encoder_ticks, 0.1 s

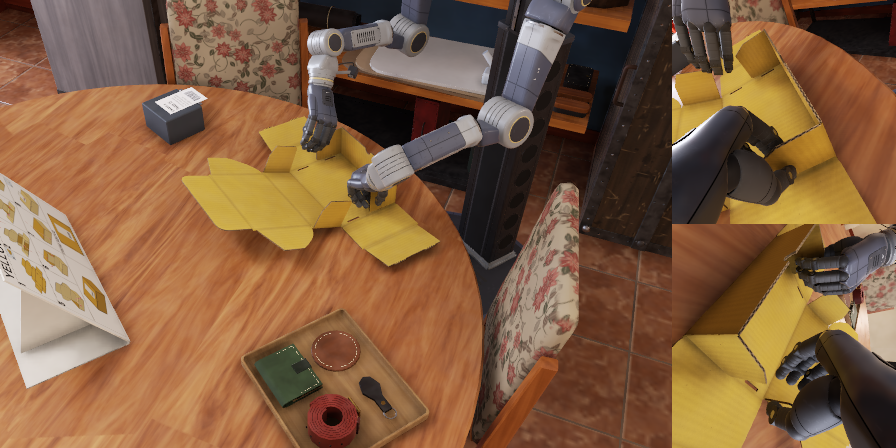R joints 12 11 -21 90 29 -69 -91, 501 -98 73, 48 -16 -86, 7 99 -14, 27, tips 15 29 123, 21 70 125, 4 71 125, -12 70 122, -27 72 109. L joints 14 31 -15 56 45 -97 -85, 460 135 35, -21 0 -98, -1 100 0, 0, tips 15 -43 122, 20 -55 124, 5 -56 124, -12 -52 120, -28 -54 109. Torso joints 659. Base. Camera 1182 1053 1038, -41 -61 -68, -84 54 2
2185,2175,1812,3073,2378,1257,1017,27,15,29,123,21,70,125,4,71,125,-12,70,122,-27,72,109,2202,2402,1873,2690,2562,944,1085,0,15,-43,122,20,-55,124,5,-56,124,-12,-52,120,-28,-54,109,659,0,0,2048

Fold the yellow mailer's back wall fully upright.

2200,2068,1815,3056,2406,1483,841,25,15,28,124,21,70,125,4,70,125,-12,68,122,-27,70,109,2203,2401,1872,2687,2561,950,1081,0,17,-63,113,20,-40,118,5,-49,120,-12,-52,120,-27,-55,109,659,0,0,2048
